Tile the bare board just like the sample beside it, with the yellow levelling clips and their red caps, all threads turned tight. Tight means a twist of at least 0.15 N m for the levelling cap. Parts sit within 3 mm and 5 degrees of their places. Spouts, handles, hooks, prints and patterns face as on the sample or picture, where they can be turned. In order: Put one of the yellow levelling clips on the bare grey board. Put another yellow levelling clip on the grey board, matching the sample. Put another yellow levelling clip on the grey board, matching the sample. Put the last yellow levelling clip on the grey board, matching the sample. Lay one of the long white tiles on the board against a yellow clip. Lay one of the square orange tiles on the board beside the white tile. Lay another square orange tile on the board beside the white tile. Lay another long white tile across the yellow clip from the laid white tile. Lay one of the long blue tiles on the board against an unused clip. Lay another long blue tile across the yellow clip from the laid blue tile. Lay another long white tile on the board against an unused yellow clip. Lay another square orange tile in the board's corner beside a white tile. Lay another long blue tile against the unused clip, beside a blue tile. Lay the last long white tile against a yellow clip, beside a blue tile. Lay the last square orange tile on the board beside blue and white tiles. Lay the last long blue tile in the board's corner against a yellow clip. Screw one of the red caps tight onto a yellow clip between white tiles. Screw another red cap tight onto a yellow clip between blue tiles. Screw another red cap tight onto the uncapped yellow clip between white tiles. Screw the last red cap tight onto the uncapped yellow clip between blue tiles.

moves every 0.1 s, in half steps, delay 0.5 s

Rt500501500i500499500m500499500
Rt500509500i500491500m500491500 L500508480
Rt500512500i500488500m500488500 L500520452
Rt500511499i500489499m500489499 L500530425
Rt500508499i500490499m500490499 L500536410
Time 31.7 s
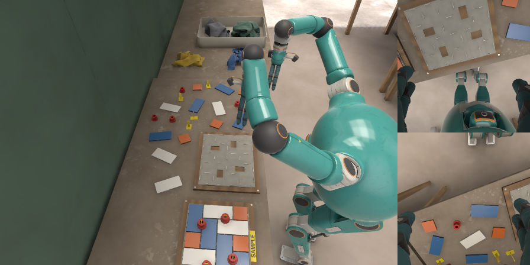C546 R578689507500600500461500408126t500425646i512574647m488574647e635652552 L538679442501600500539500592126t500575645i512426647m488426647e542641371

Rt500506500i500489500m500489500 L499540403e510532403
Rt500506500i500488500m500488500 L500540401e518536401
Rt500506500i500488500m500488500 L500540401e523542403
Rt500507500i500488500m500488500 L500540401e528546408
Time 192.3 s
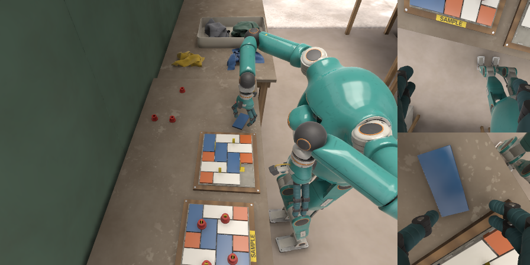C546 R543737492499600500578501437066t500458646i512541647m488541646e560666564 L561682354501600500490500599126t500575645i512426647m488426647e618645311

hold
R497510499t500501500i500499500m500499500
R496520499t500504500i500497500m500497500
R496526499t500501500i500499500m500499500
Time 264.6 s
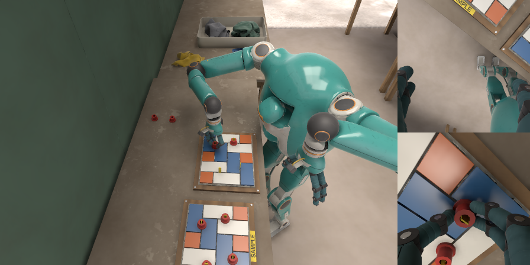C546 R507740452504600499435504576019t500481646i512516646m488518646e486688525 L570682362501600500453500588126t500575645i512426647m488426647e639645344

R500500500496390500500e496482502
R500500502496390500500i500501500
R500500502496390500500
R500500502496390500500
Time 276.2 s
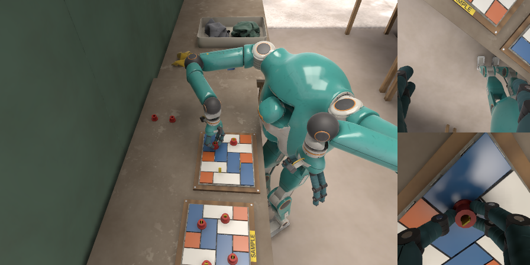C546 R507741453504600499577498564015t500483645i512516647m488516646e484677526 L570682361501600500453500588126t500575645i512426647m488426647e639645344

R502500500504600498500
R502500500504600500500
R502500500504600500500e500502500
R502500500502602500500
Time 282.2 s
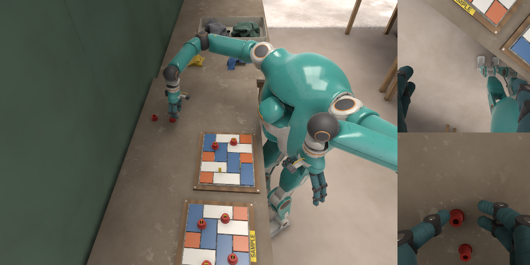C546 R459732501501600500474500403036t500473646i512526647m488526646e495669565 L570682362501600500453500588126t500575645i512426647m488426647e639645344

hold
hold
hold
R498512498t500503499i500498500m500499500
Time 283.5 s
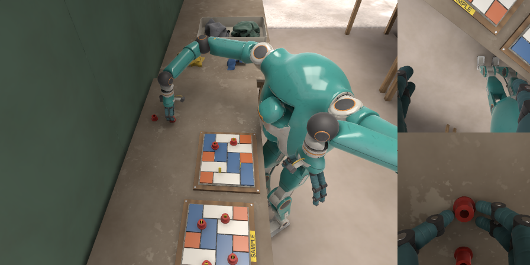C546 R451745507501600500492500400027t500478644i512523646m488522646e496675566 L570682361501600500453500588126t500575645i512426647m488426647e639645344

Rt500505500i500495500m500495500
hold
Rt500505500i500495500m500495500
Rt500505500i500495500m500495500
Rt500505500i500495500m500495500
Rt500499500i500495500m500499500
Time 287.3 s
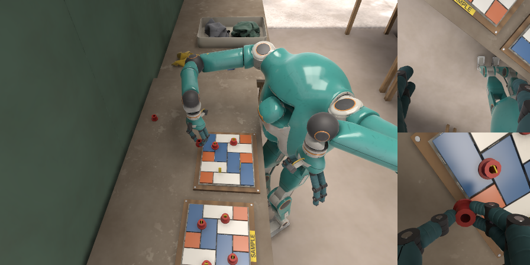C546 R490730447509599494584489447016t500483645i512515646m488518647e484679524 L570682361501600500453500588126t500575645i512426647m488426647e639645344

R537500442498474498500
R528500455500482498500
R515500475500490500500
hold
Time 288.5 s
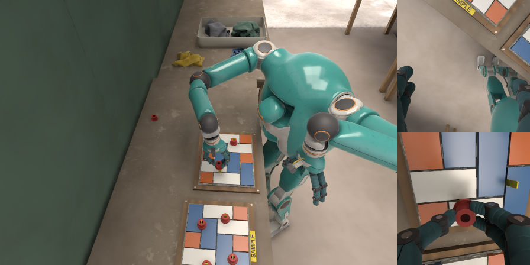C546 R510730416515599499599485492016t500483645i512515646m488518647e491679491 L570682362501600500453500588126t500575645i512426647m488426647e639645344

R502506500
R506504498
R508502498500500504500
R506504500500500508500
R504506500501500514500
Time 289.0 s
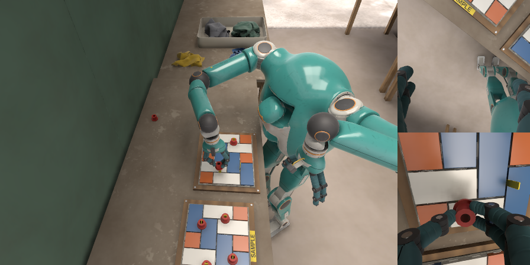C546 R510731417516599496598484493016t500483645i512515646m488518647e491681493 L570682362501600500453500588126t500575645i512426647m488426647e639645344

R502510500503500520500
R502510498501500518500
R500510500499500510500
R500512500
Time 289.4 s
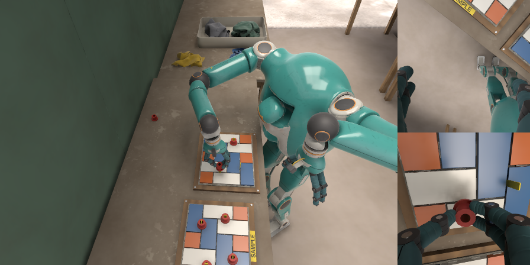C546 R511732416515599496599485492016t500483645i512515646m488518647e491681493 L570682361501600500453500588126t500575645i512426647m488426647e639645344

R500512500
R500512500
R500512500500500502500
R500512500
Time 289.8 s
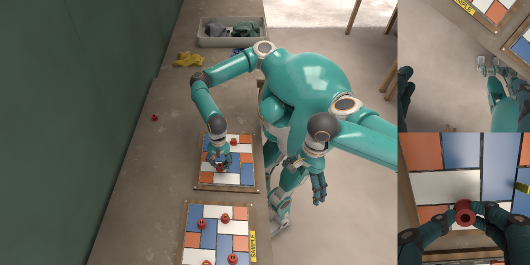C546 R511734416503600497600497492016t500483645i512515646m488518647e491680491 L570682361501600500453500588126t500575645i512426647m488426647e639645344

R500510500
hold
hold
hold
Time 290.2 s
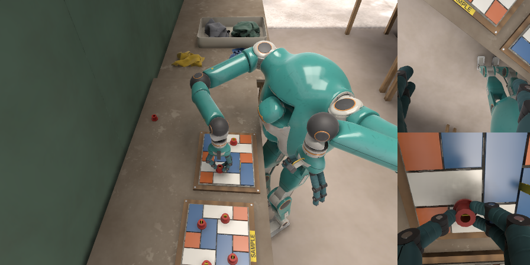C546 R511736416502600497600498492016t500483645i512515646m488518647e492681491 L570682362501600500453500588126t500575645i512426647m488426647e639645344

R500500500502518500500t500517493i500487495m500484494
R500500502502542500500t500518492m500483493
R500502502500570500500e500502500
R502502502498592500500
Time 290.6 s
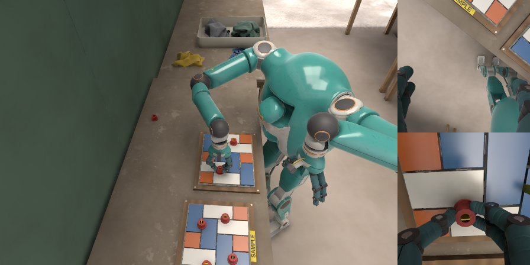C546 R511738416501600497600499492016t500483645i512515646m488518647e492682491 L570682362501600500453500588126t500575645i512426647m488426647e639645344

R502500502500602498500
R502502500500602498500
R502502500500604498500
R502500500500604498500
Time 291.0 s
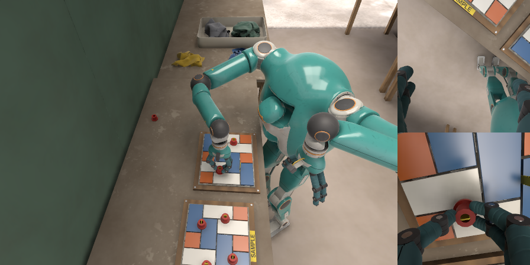C546 R511738417501600498596499471016t500483645i512515646m488518647e492683491 L570682361501600500453500588126t500575645i512426647m488426647e639645344

R502502500500604498500
R502502500500604500500e502510498
R502502500500604500500
R502502498500602498500
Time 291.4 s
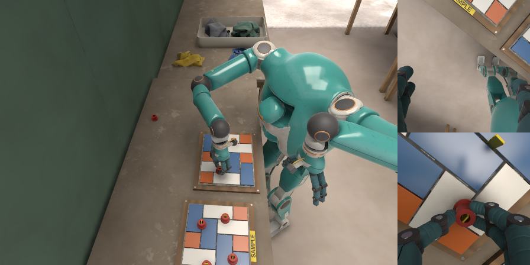C546 R512738417500600497551498414016t500483645i512515646m488518647e492685491 L570682362501600500453500588126t500575645i512426647m488426647e639645344

R502502498498602498500
R500502498498604498500
R500502498500604498500
R500502498500604498500e502502498
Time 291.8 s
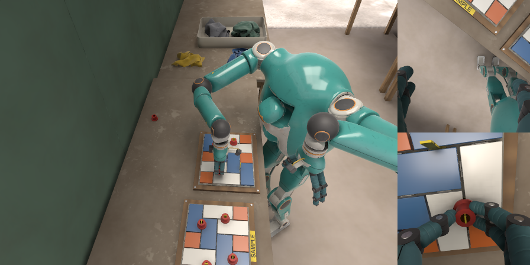C546 R512738417500600497476498403016t500483645i512515646m488518647e493688490 L570682362501600500453500588126t500575645i512426647m488426647e639645344

R500500498500604498500e498490500
R500500498500604498500
R500502498500604498500
R500502500500602500500
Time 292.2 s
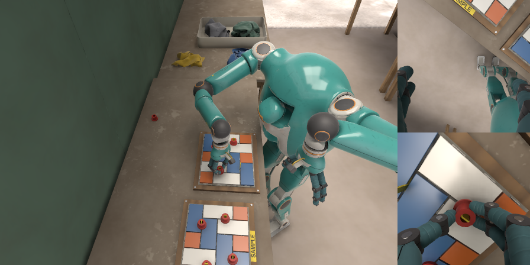C546 R512739416501600497415499447016t500483645i512515646m488518646e495692490 L570682362501600500453500588126t500575645i512426647m488426647e639645344

R498502500500602500500e506516498
R498502500500596498500
R500502500500562498500
hold
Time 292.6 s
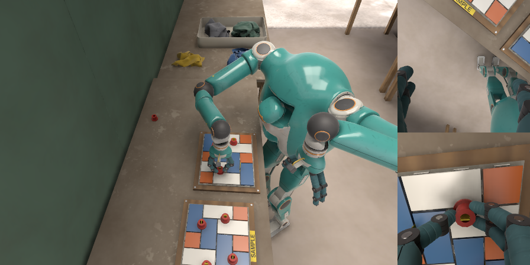C546 R512739416501600497402501522016t500483645i512515646m488518646e495692489 L570682362501600500453500588126t500575645i512426647m488426647e639645344

hold
hold
R500502500500496500500t500509497i500493498m500491498
R500502500500490500500t500499500i500499500m500499500
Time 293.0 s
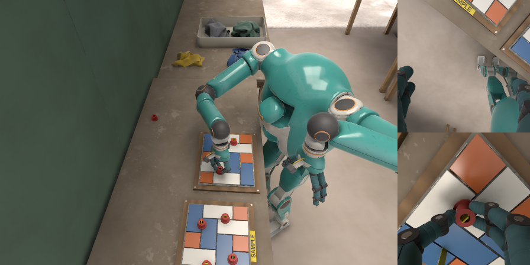C546 R512739416501600498440502580016t500483645i512515646m488517646e497696489 L570682362501600500453500588126t500575645i512426647m488426647e639645344

R500502500500476500500t500499500i500502500m500501500
R500502500500456502500t500498500i500503500m500503500
R500502500500428502500t500497500i500504500m500504500
R502500502500402500500
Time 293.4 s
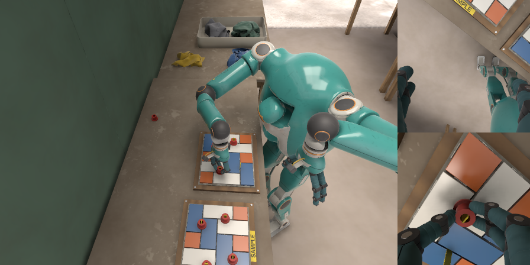C546 R512739416501600498444502582016t500483645i512515646m488517646e497697489 L570682362501600500453500588126t500575645i512426647m488426647e639645344

R502498502500392500500m500501500
R500498502500390502500i500502500e488474505
R500500502500390502500t500499500
R500500502500390502500
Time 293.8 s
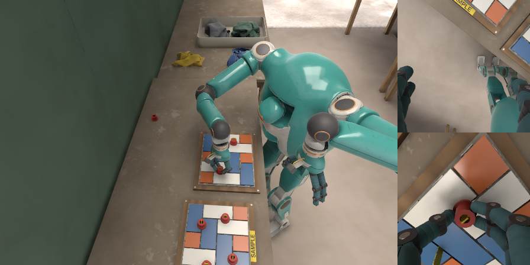C546 R512739416500600498425502566022t500480646i512518646m488520647e497696489 L570682362501600500453500588126t500575645i512426647m488426647e639645344

R500500502500388500500i500501500
R500500502500388500500
R498500502500390502500
R498500502500390502500e494478502
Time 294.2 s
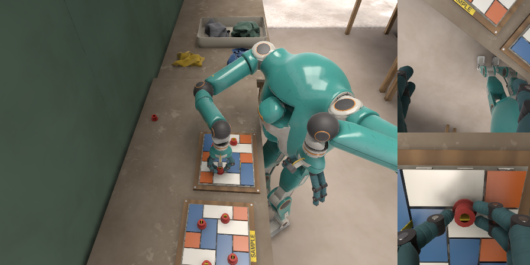C546 R512739416500600498400500492026t500478646i512520646m488522647e495692489 L570682362501600500453500588126t500575645i512426647m488426647e639645344

R498498500500390502500
R498500502500390502500
R498502502502390502500
R498500500502390502500
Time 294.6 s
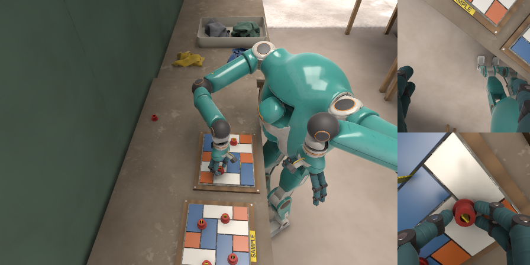C546 R512739417501600497439498421027t500477646i512521646m488522647e493688490 L570682362501600500453500588126t500575645i512426647m488426647e639645344

R498498498500388502500
R498500500500388500500
R498500500500390502500
R496500498500390502500e498482498
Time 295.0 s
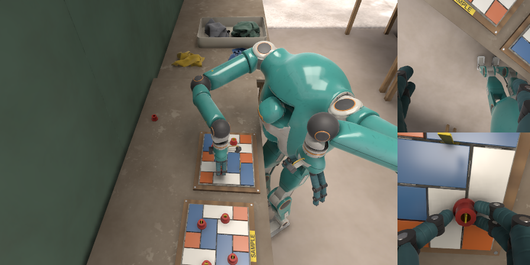C546 R512739417500600497516497401027t500477646i512522646m488522647e492684491 L570682362501600500453500588126t500575645i512426647m488426647e639645344

R498500498502390502500
R498500498502390502500
R500500498500390502500
R500500498500390502500
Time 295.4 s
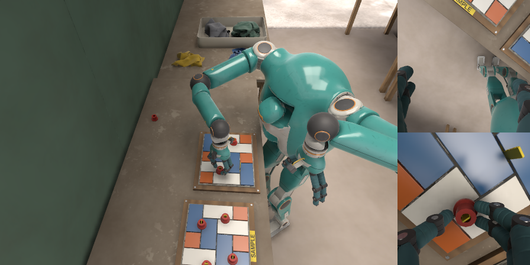C546 R511739417501600497584498445027t500477646i512522646m488522647e492682491 L570682362501600500453500588126t500575645i512426647m488426647e639645344

R500500498500388502500
R500500498500388502500
R502500498500390502500e500486498
R502500498500398502500
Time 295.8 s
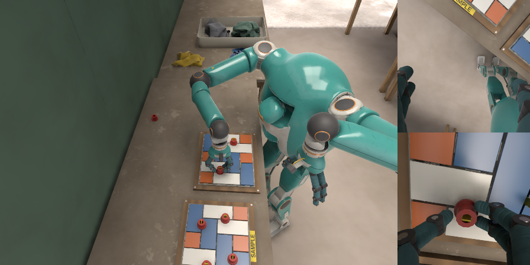C546 R511739416500600498597500524027t500477646i512522646m488522647e491679490 L570682361501600500453500588126t500575645i512426647m488426647e639645344

R500498498500436500500
R500502500502476500500
hold
hold
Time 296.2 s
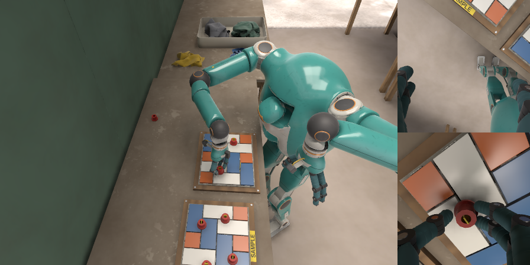C546 R511739416500600497548502588027t500477646i512522646m488522647e491678490 L570682362501600500453500588126t500575645i512426647m488426647e639645344

R500498500498504500500t500505500i500496500m500495500
R500498500498508500500
R500500500500510500500t500505500i500496500m500494500
R500502500500510500500t500501500i500496501m500499500
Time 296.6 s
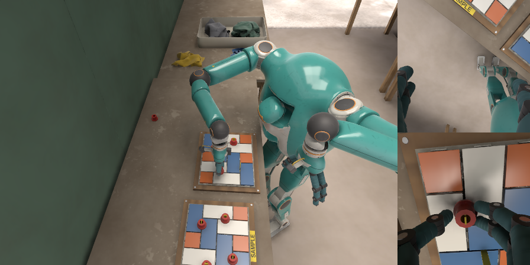C546 R511739416500600498511502599027t500477646i512522646m488522647e492676490 L570682362501600500453500588126t500575645i512426647m488426647e639645344

R500502500500510500500i500496500
R500500500500512500500i500495500
R500500500500528498500i500494499m500499499
R500500500500550498500t500508497i500495498m500493497
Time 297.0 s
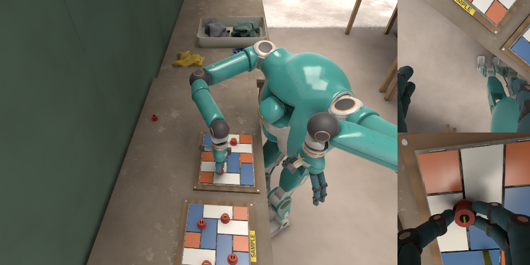C546 R511739416500600497514503599021t500480646i512519646m488519647e491676490 L570682362501600500453500588126t500575645i512426647m488426647e639645344

R498502502500576498500t500515494i500492496m500488496
R498500502500596500500t500516494i500492497m500487496
R500500502500606498500t500514495i500492497
R500500502500608498500e500504502
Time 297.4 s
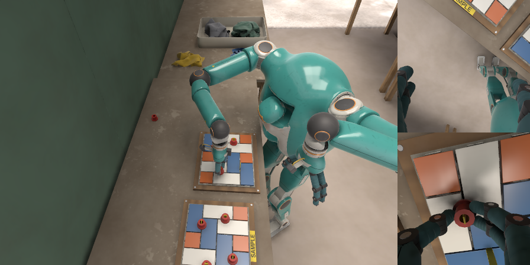C546 R511739416500600497524503597020t500480646i512515647m488519647e491676490 L570682362501600500453500588126t500575645i512426647m488426647e639645344

R500500502500608498500i500491497
R500500502500608498500
R500500502500610498500
R500500502500610500500
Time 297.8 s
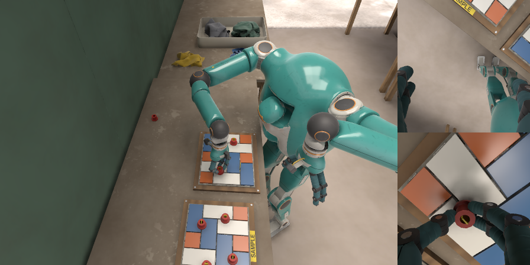C546 R511739416500600497575502566016t500483645i512514646m488518647e492678490 L570682362501600500453500588126t500575645i512426647m488426647e639645344

R500502502500608500500e500506500
R500502500500608498500
R500500500500608498500t500513494i500490496m500486495
R500500500500608498500t500515493i500488495m500485494
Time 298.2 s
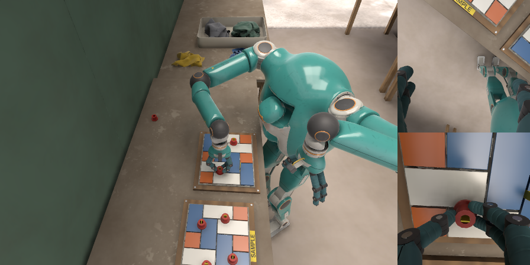C546 R511739417501600497600499492016t500483645i512514646m488518647e492680491 L570682362501600500453500588126t500575645i512426647m488426647e639645344

R502502500500608498500t500516493m500484494
R502502500500610498500t500517493i500487495m500483494
R502500500500610500500
R502500500500608500500e502508500
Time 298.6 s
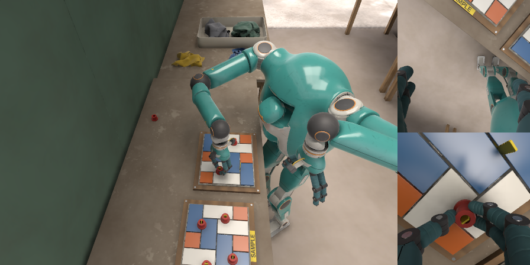C546 R512739417501600497563498422016t500483645i512514646m488518647e492682491 L570682362501600500453500588126t500575645i512426647m488426647e639645344

R500502500500608498500t500518492
R500502500500608498500
R500502498500608498500
R500502498500608498500
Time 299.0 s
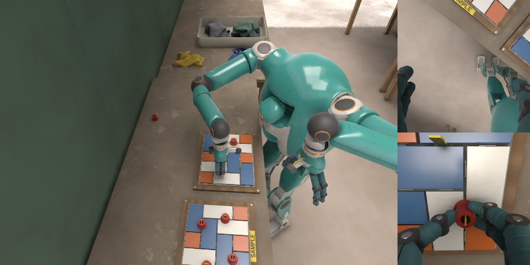C546 R512739417501600497487498401015t500483645i512514646m488518647e493685491 L570682361501600500453500588126t500575645i512426647m488426647e639645344

R500502500500608500500
R500500500500608500500e506514498
R500502500500610498500
R500502498498610498500
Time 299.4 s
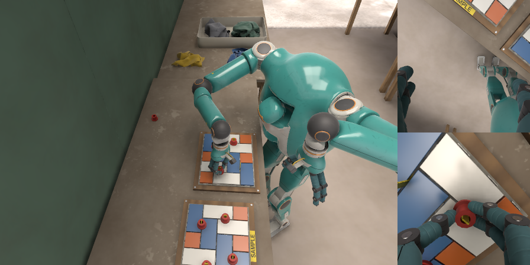C546 R512739416501600497419499441015t500483645i512514646m488518647e493688490 L570682361501600500453500588126t500575645i512426647m488426647e639645344

R500502500500608498500
R500502500500600498500
R500502500500562500500
R500500500500522500500
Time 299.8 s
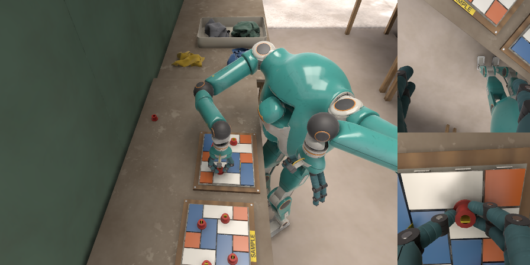C546 R512739416500600498402501518015t500483645i512514646m488518647e495692489 L570682361501600500453500588126t500575645i512426647m488426647e639645344

R500500500500504500500
hold
Rt500513494i500490496m500487495
R500500500500496500500t500505499i500497499m500496499
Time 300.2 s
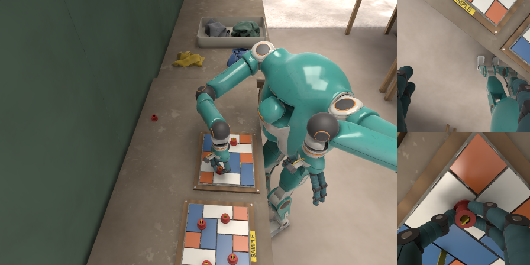C546 R512739416501600497440503580015t500483645i512514646m488518647e497697489 L570682361501600500453500588126t500575645i512426647m488426647e639645344

R500500500500490500500t500499500i500501500m500501500
R502500500500474500500t500498500i500502500m500502500e494488502
R502502500500456502500t500497500i500503500m500503500
R500502502500432502500t500497500i500504500m500504500
R502500502500410500500m500503500
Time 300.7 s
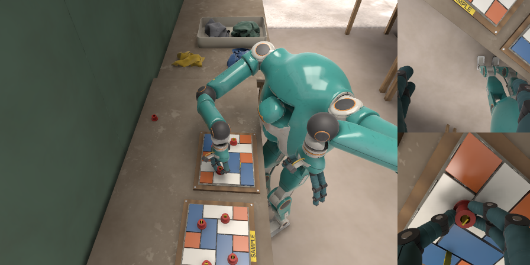C546 R512739416501600497444502583015t500483645i512514646m488518647e497698489 L570682362501600500453500588126t500575645i512426647m488426647e639645344

R502498500500400500500m500501500
R500500500500396502500i500503500
R500500502500396502500
R500500502500396500500t500499500e490476503
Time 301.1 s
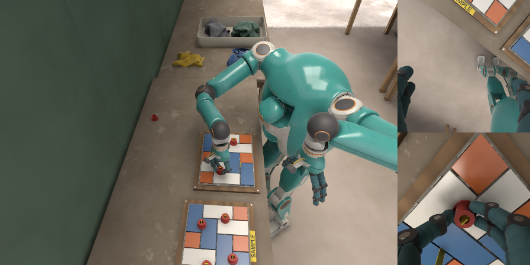C546 R512740416500600498429502570021t500480645i512516646m488520647e497696489 L570682362501600500453500588126t500575645i512426647m488426647e639645344

R500500502500398500500
R498500502500398502500i500501500
R500500502500396502500
R500498502500396502500
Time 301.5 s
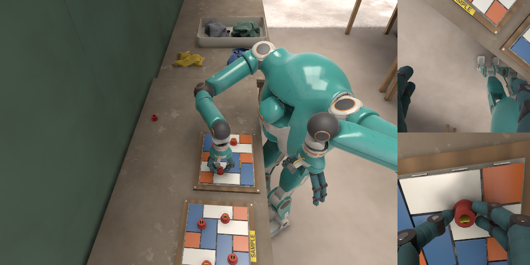C546 R512740416500600497400500507026t500478646i512519646m488523647e495692490 L570682362501600500453500588126t500575645i512426647m488426647e639645344

R498498502500398502500
R498500502502398502500
R498502500502396502500
R498500500500396500500
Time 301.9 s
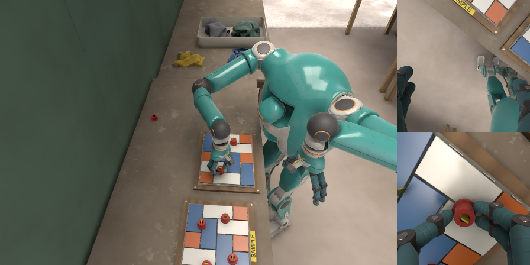C546 R512740416500600497424499435027t500477646i512521646m488523647e493688490 L570682362501600500453500588126t500575645i512426647m488426647e639645344

R498500500500396500500e496482502
R498500500500396502500
R498500500500398502500
R498500500500398502500
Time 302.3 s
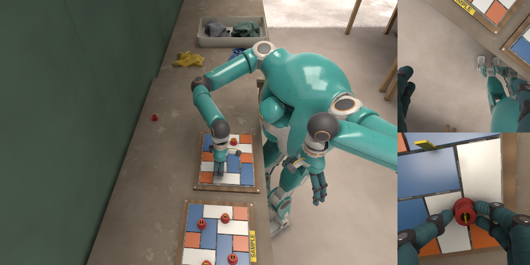C546 R512739417500600497491497400028t500477646i512522646m488523647e492685491 L570682362501600500453500588126t500575645i512426647m488426647e639645344

R496498498500396502500
R498500498502396502500
R498500498502396502500
R500500498500396502500
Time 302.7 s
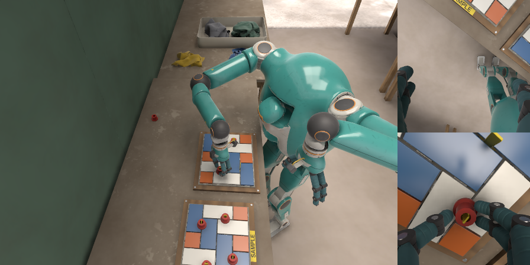C546 R511740417500600497563498423028t500477646i512522646m488523647e492682491 L570682362501600500453500588126t500575645i512426647m488426647e639645344

R500500498500398502500e498486500
R500500498500398502500
R500500498500396502500
R502500498500396500500
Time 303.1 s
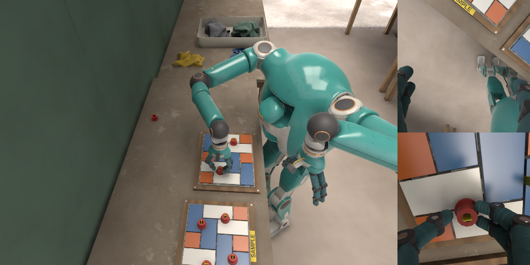C546 R511739416500600497599499488028t500477646i512522646m488523647e492680490 L570682362501600500453500588126t500575645i512426647m488426647e639645344

R502500498500396502500
R502500498500404502500
R500500500500440502500
R500500500500478500500
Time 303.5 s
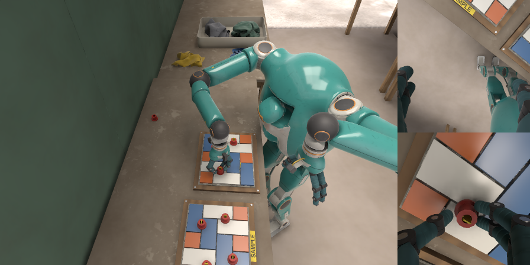C546 R511739416500600497579502561028t500477646i512522646m488523647e491678490 L570682362501600500453500588126t500575645i512426647m488426647e639645344

hold
hold
R500500500500504500500t500504500i500496500m500495500
R500500500500508500500t500505500i500495500m500494500
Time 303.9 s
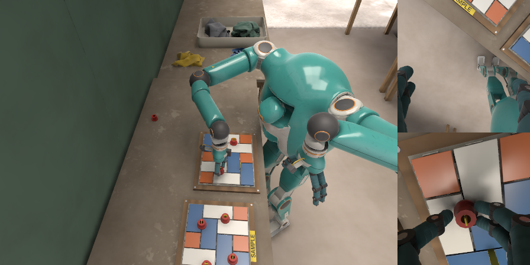C546 R511740416501600497516503599028t500477646i512522646m488523647e491677490 L570682362501600500453500588126t500575645i512426647m488426647e639645344

R500500500500510500500t500505500m500494500
R500500500500510500500t500505500i500495500m500499499
R500500500500510500500t500500499i500495500
R500500500500512500500t500499499i500495500
